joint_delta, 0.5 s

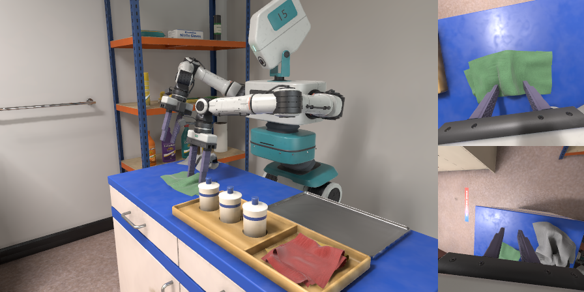R joints 132 45 -122 112 -81 70 -28, 497 -214 119, 34 -1 -94, -94 2 -34, 37. L joints 98 12 -98 87 -93 81 74, 509 7 15, 19 0 -98, -2 -100 0, 67. Torso joints 219. Base. Camera 1114 934 404, -59 -77 -24, -79 61 -1

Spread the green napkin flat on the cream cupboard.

R499499500499501500499500 L496499496498498499499490 B500500500
